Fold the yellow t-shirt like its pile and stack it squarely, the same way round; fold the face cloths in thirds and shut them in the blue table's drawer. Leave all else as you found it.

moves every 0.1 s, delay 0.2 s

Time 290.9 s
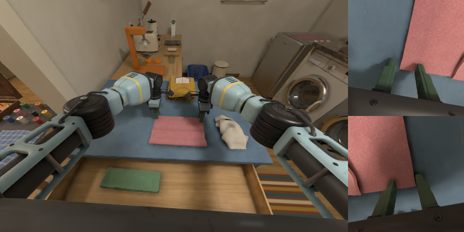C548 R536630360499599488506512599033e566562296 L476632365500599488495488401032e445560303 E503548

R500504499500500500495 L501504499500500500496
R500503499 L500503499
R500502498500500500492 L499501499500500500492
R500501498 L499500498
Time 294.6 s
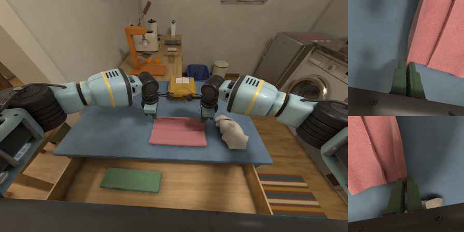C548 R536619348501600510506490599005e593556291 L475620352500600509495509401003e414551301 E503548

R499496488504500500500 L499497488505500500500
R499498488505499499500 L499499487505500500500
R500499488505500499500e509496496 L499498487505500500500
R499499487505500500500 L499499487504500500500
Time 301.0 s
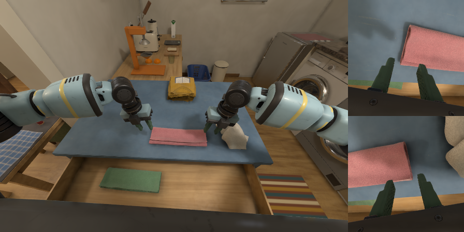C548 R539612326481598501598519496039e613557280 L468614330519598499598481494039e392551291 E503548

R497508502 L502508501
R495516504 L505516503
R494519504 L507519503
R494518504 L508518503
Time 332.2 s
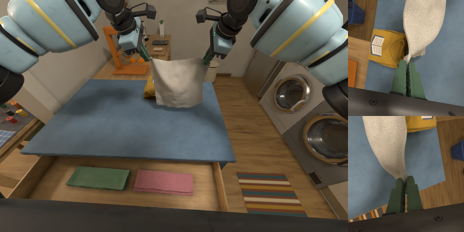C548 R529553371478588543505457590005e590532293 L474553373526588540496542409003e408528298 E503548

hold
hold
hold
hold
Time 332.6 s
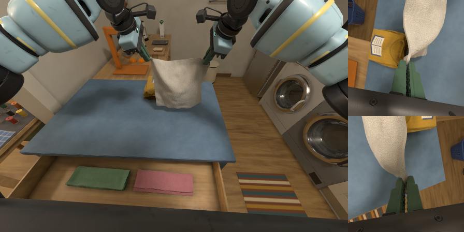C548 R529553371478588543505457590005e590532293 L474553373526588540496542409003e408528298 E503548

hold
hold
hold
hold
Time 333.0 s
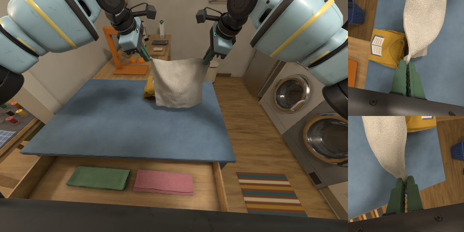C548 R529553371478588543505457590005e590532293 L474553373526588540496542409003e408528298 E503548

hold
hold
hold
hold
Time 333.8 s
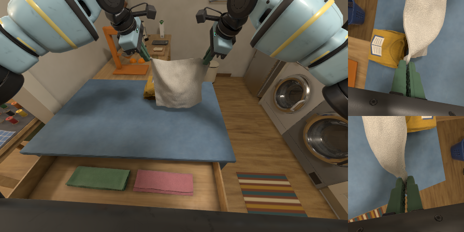C548 R529553371478588543505457590005e590532293 L474553373526588540496542409003e408528298 E503548

R501500507 L496498507501500500500
R502499514501500500500 L493497514
R502499516502500500500 L491497517501500500500
R503499516 L491497517502500500500
R503499516502500500500e490495503 L491497517
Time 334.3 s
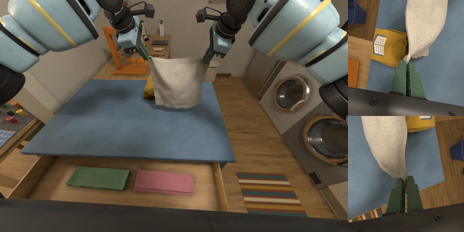C548 R530553374478588543505457590005e588532294 L472553376526588540496543410003e409528299 E503548

R503500515 L492498515502499500500
R502504508502500500500 L495502508
R501508500502500500500 L498508500502500500500e492503498
R501511496502500500500 L499511496502500500500e489503497
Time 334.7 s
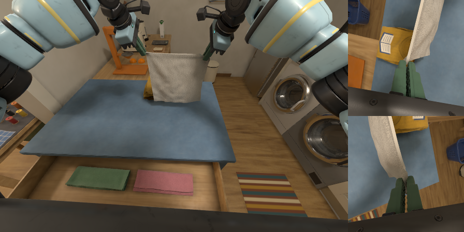C548 R531553380478587545504455589005e584531295 L468552383526587542496545411003e412527299 E503548

R500512495 L499511496502500500500
R500511496502500499500 L499511497
R500514496 L499514496501500500500
R500512491501500500500 L499512490
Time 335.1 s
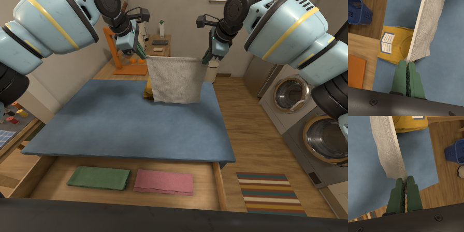C548 R531557380478585547504453588005e587534294 L468556383526585545496548412003e408530299 E503548

R500512485501500500500 L499513484501500500500
R500513483501500500500 L499513482501500500500
R500513483501500500500 L499514482501500500500
R499512481 L499513480
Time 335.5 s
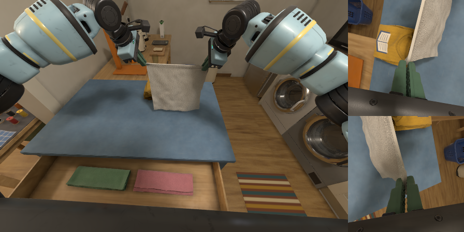C548 R531562377478585549504451587005e592538293 L468561379526585546496549413003e402533297 E503548

R498511478 L498512477
R499510477 L498511476
R499510477 L499511476e484502491
R499511478e514503493 L499511477
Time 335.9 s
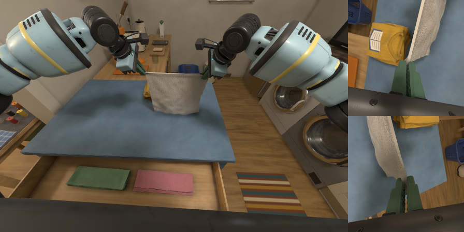C548 R530569367478584550504450586005e599542290 L467568369527584547496550413003e395537294 E503548

R499511478 L499512476
R499513477 L499515475499500500500
R499521474498500500500 L498521474498500501500
R499521474497500500500 L498522473497500501500
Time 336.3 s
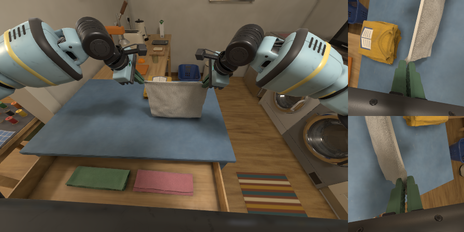C548 R530572357478584550504450586005e605543287 L467571358527584548496550414003e388537289 E503548

R498521474497500500500 L498523473497500500500
R498521474498500500500 L498523473497500500500
R499521474497500500500 L499522473497500500500
R499521476496500500500 L499522476496500500500
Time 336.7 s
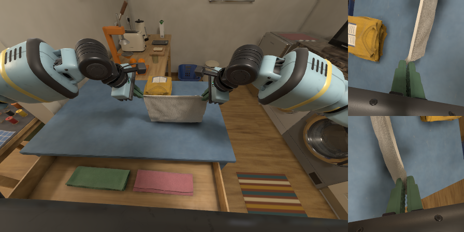C548 R529581345478585547504453588005e609547284 L466581347526585545496547412003e383541286 E503548

R499522479495500500500 L499523479495500501500e494505495
R499522481494500500500 L499523480494500501500
R499522481494500500500 L499523480494500500500
R499522480494499500500e504507496 L499524479494500500500
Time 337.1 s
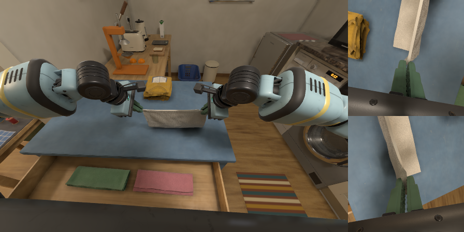C548 R529591335478588543505457590005e612552281 L465591336526588540496542410003e380545283 E503548

R499522480494499500500e504506496 L499523479494500500500
R499522480494500500500 L499523480494500500500
R499522481494500501500 L499524480494500501500
R499522481494500501500 L499523480494500501500
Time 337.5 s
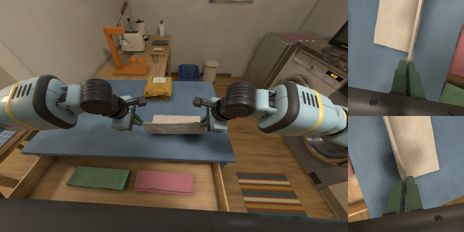C548 R528601326478591534504465594005e613556280 L465601327526591532496534406003e378549281 E503548

R500521481493500500500 L499523480493500500500
R499521481493500500500 L499523481493500500500
R499521481493500500500 L498523481493501501500
R499521481493500500500 L499523480493501501500
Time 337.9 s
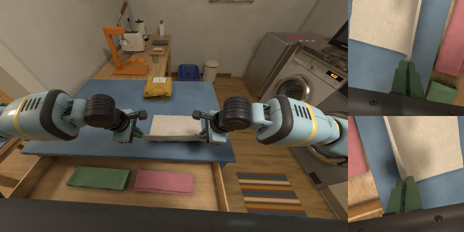C548 R528610318477594526504475597005e614561278 L465611318525594523496525403003e378553280 E503548

R499520481493500501500 L499522481493500500500e499506498
R499516484494500501500 L499518483494500500500
R500511487495500500500 L499512487495500500500
R500508488495500500500 L499510488495500500500
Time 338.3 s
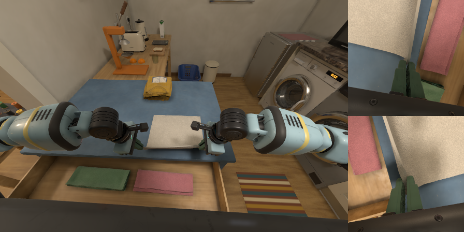C548 R528620309476596516505485599005e614565276 L464622309525596513495514401003e377557279 E503548

R499509488495500500500 L499510488496500500500
R499509488495500500500 L499511487496500501500
R500508489496500500500 L499510488496500501500
R500505493e501499500 L500506493497500500500
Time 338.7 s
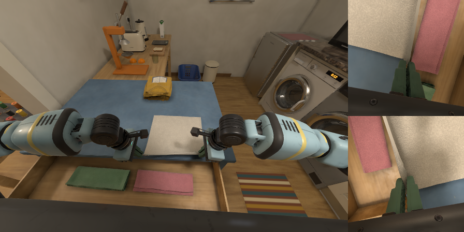C548 R527624304476597509505492600005e615568275 L464627303525597506495508400003e377559278 E503548

R500502498499500500500
hold
hold
hold
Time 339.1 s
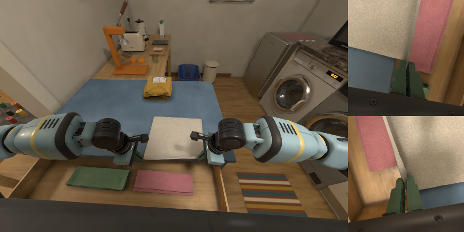C548 R527626301476597505505496600005e615568275 L464629300524597502495503400003e377561278 E503548

hold
hold
L499499500
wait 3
R500497501498500500500 L500495501498500500500
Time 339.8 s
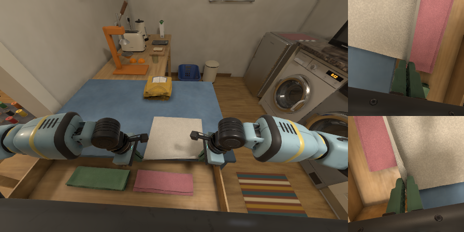C548 R527626301476597505505496600005e615568275 L464629300524597502495503400003e377560277 E503548

R500494502495500500500 L500489503495500500500
R501493503495500500500 L500486504494500501500
R501493504495500500500 L501487505495500501500
R501493505495500500500 L501489508495500500500
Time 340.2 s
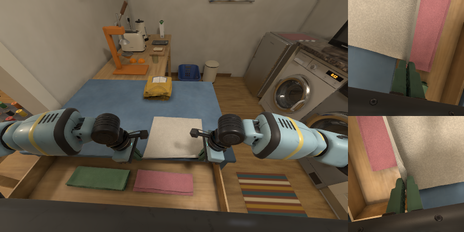C548 R527625301476597500505501600005e614567276 L464626301524597498495499400003e377559278 E503548

R501493507495500501500 L501490511495500500500
R501493508494500501500 L500490512495500500500
R501493509494500500500 L501490512495500500500
R500494510495500500500 L501492514495500500500
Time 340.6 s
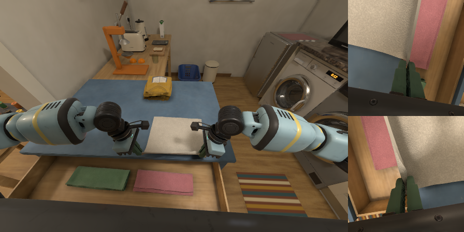C548 R528621304475597493505508600005e613566277 L464621305524597490495491401003e379557281 E503548

R501495511495500500500 L501494516495500500500
R501496512495500500500 L501495517495500501500e511495510
R501497512495500500500 L501495518495500501500e512495511
R502498513495500500500 L501497519495500500500e512498510
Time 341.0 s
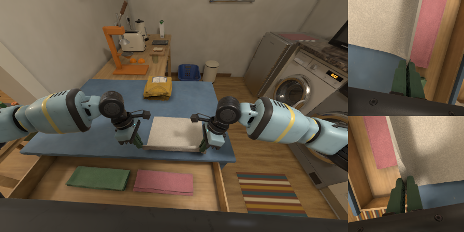C548 R528619309475596485505517598005e611565280 L464618311524596483495483402003e383556284 E503548

R501500513495500501500 L501499519495500500500
R501500513495500501500 L501499520495500500500
R502501513495500500500 L501501519495500500500
R501502513495500500500 L501503518495500501500
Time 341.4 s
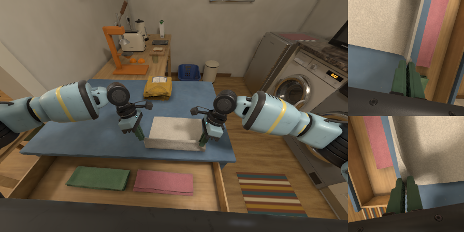C548 R528618314474594477504524597005e607564282 L465617319523594475495475403003e388555289 E503548

R501504512495500500500 L501504518495500501500
R501505511495500500500 L501505518496500500500
R501504511495500500500 L501506517496500500500
R501506510495500500500 L500508515495500501500
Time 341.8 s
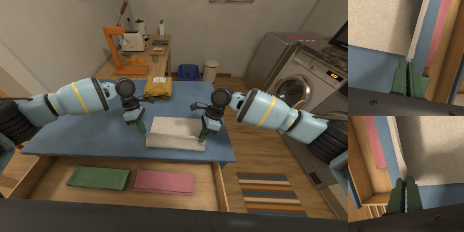C548 R529619320474592470504532595005e602565285 L465618327523592467495467406003e396556293 E503548

R501508509495500500500 L500509514495500501500
R502508509495500500500 L501510513495500500500
R501508508495500500500 L501510512495500500500
R501509505495500500500 L500511509496500501500
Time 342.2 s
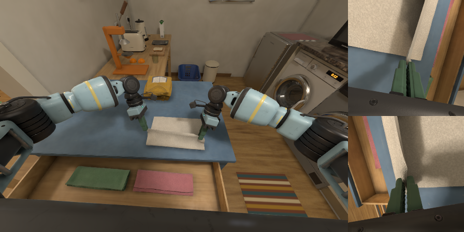C548 R529622324474589463504540592005e597566287 L466622334522589460495460408003e404559297 E503548

R501509503495500500500 L500512506496500501500
R501509503495500500500 L500513504495500500500
R500509503495500500500 L500512504495500500500
R500506502 L499507503
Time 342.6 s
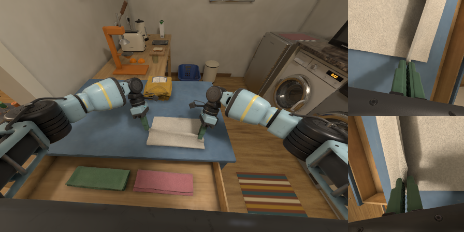C548 R529626327474586456504547588005e591568289 L466627337522586453495453412003e412562299 E503548

L499502501
hold
hold
hold
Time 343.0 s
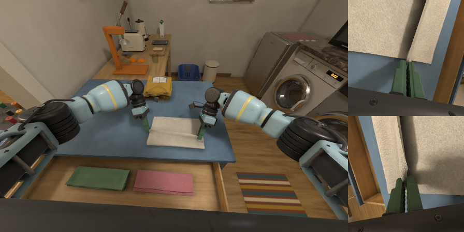C548 R529628327474584453504550587005e587570290 L466629338522584450495450413003e417564300 E503548

R500500500501500500503 L500500501501500501506
R501499501502500499508 L500500501502500501511
R501499501503500499500e504495500 L500500501503500500500
R500499501503499499506e504495500 L500499500503500500506
R500500501503499499500e503497500 L500499500503500501500e495495500
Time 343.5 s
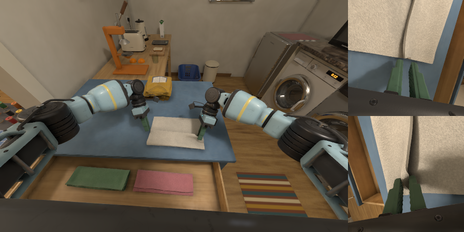C548 R529628327474585454504548587013e588569290 L466629338521585452496451413014e416564300 E503548

R500500502503500499500 L500500501504501501500e495494500
R502499507507499498500 L502499505507501502500
R503500511510498496500 L503500507510501503500
R503499513511498495500 L503499509511502503500
